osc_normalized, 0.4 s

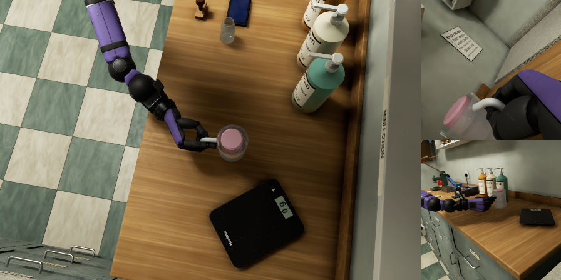R 379 -336 119, 100 5 -3, 5 -100 0, 0, tips 20 63 110, 22 72 124, 4 57 124, -8 27 79, -22 44 101. Base. Camera 415 -548 969, -4 23 -97, 98 18 0

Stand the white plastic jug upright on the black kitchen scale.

[0.000, 0.000, 0.000, 0.000, 0.000, 0.000, 1.00, 0.000, 0.000, 0.000, 0.000, 0.000, 0.000, -0.007, -0.021, -0.019, -0.011, -0.018, -0.021, 0.011, -0.026, -0.019, 0.059, 0.000, 0.000]
